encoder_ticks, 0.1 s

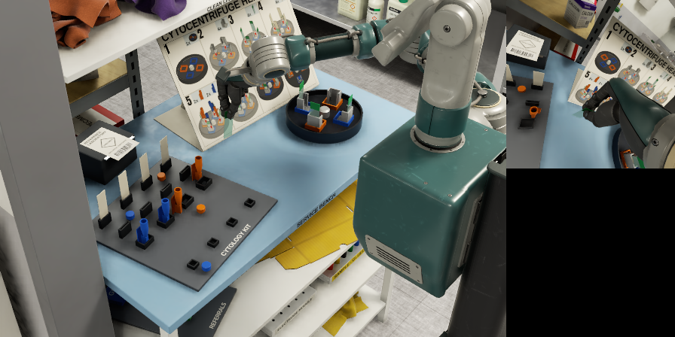R joints 85 45 -90 101 48 -70 79, 629 -133 142, 8 9 -99, 97 -23 5, 0, tips 15 38 125, 23 49 125, 6 51 125, -10 41 58, -22 41 52. Torso joints 689. Base. Camera -343 834 1113, 52 -56 -64, -74 -68 0
3020,2563,1019,3203,2595,1249,2949,0,15,38,125,23,49,125,6,51,125,-10,41,58,-22,41,52,689,0,0,2048

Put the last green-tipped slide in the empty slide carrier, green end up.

3003,2631,1028,3233,2573,1223,3021,0,16,46,122,23,48,124,6,48,123,-10,42,57,-21,40,52,696,0,0,2048
